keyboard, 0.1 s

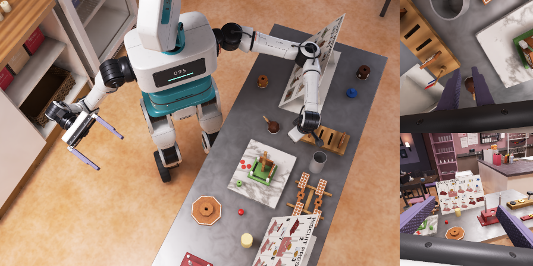R -425 1330 637, 79 16 -60, -62 26 -74, 128. L 295 1587 809, -4 97 26, -78 13 -62, 23. Base. Camera 1725, -6 88 47, 100 7 0

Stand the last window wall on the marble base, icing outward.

L> d5 w4 q7 l2
